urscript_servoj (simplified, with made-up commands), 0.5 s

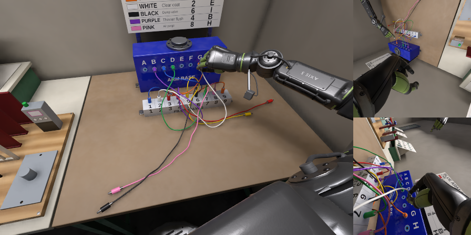R joints 17 81 -18 103 -40 25 80, 535 -357 172, 78 11 -62, 27 83 49, 1, tips 16 35 125, 16 58 126, 7 45 63, -10 43 56, -22 42 51. L joints 133 11 -121 23 -33 89 53, 634 165 483, 81 2 -59, 38 75 54, 14, tips 15 -26 124, 15 -68 126, 6 -43 74, -10 -40 66, -21 -39 60. Torso joints 389. Base. Head -26 49. Camera 93 -37 505, 59 -29 -75, -44 -90 0
right: servoj([0.2981, 1.4125, -0.3154, 1.7955, -0.6918, 0.4327, 1.3966])
right: rq_move(252)
right: set_thumb([0.016, 0.035, 0.125])
right: set_index([0.016, 0.058, 0.126])
right: set_middle([0.007, 0.045, 0.063])
right: set_ring([-0.010, 0.043, 0.056])
right: set_little([-0.022, 0.042, 0.051])
left: servoj([2.3246, 0.1909, -2.1160, 0.4092, -0.5702, 1.5548, 0.9175])
left: rq_move(217)
left: set_thumb([0.015, -0.026, 0.124])
left: set_index([0.015, -0.068, 0.126])
left: set_middle([0.006, -0.043, 0.074])
left: set_ring([-0.010, -0.040, 0.066])
left: set_little([-0.021, -0.039, 0.060])
set_torso([0.389])
set_base([0.000, 0.000, 0.0000])
set_head([-0.4522, 0.8509])

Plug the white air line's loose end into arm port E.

right: servoj([0.6056, 1.1779, -0.5241, 1.6479, -0.9786, 0.5217, 1.5421])
right: rq_move(255)
right: set_thumb([0.018, 0.050, 0.120])
right: set_index([0.018, 0.043, 0.121])
right: set_middle([0.007, 0.045, 0.062])
right: set_little([-0.021, 0.041, 0.051])
left: servoj([2.3211, 0.1863, -2.1158, 0.3990, -0.5697, 1.5596, 0.9143])
left: rq_move(218)
left: set_thumb([0.016, -0.025, 0.124])
left: set_index([0.015, -0.068, 0.125])
set_base([0.000, 0.000, 0.0001])
set_head([-0.4500, 0.8510])
